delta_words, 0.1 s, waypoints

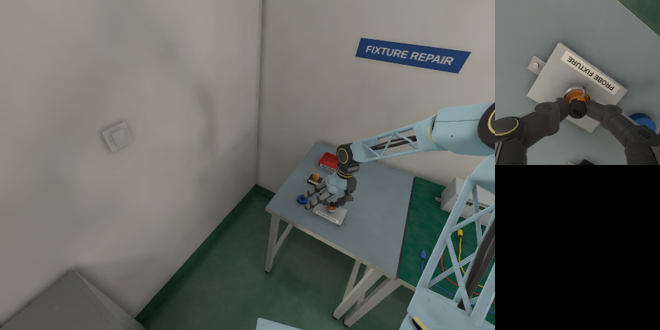R 374 772 609, 0 100 -1, -100 0 5, 15, tips 0 -20 175, 30 115 165, 0 18 177, -30 116 165. Camera 838, 0 67 74, 100 0 0

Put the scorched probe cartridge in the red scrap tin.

R up 4 tipaway 0 close 15t500525488i500494504m500461479r500494504
